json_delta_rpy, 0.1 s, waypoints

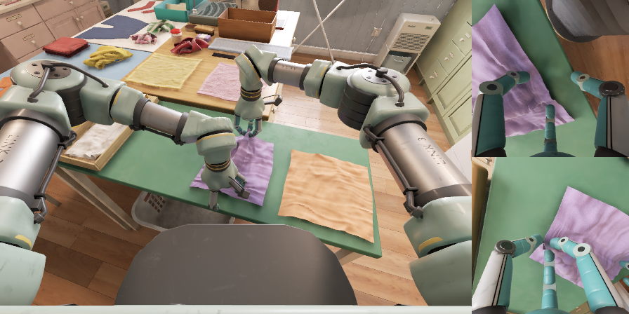R 601 -42 52, 0 0 -100, -95 30 0, 12, tips 0 -24 147, 8 3 146, -9 3 146. L 388 41 15, 0 -1 -100, -96 30 -1, 75, tips 0 46 147, 39 -23 146, -39 -23 146. Base. Head 0 52. Camera 102 0 550, 62 0 -79, 0 -100 0

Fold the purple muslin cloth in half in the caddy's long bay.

{"right": {"position": {"x": 0.3, "y": 0.0, "z": -0.5}, "rotation": {"roll": 0.3, "pitch": -0.1, "yaw": 0.0}, "grip": 0.00, "thumb": {"thumb_x": 0.0, "thumb_y": -0.2, "thumb_z": -0.2}, "index": {"index_x": -3.9, "index_y": -0.9, "index_z": -2.2}, "middle": {"middle_x": 5.4, "middle_y": -1.3, "middle_z": -2.2}}, "left": {"position": {"x": 0.6, "y": -3.4, "z": -1.3}, "rotation": {"roll": 0.7, "pitch": 0.2, "yaw": -0.1}, "grip": 0.37, "thumb": {"thumb_x": 0.0, "thumb_y": -13.0, "thumb_z": -1.0}, "index": {"index_x": -10.1, "index_y": 6.1, "index_z": 0.0}, "middle": {"middle_x": 10.0, "middle_y": 6.0, "middle_z": 0.0}}, "head": {"pan": -0.2, "tilt": 0.0}}
